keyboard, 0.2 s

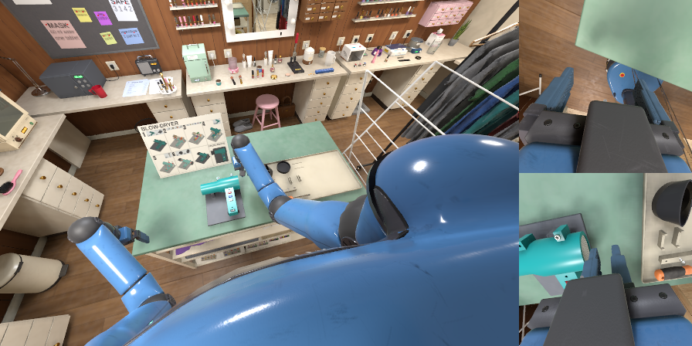R -76 747 499, 1 100 0, 97 -1 24, 20. L -509 740 146, 0 100 1, 90 0 43, 94. Base. Camera 860, 0 83 56, 100 0 0

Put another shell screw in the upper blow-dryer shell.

R> d51 f10 s15
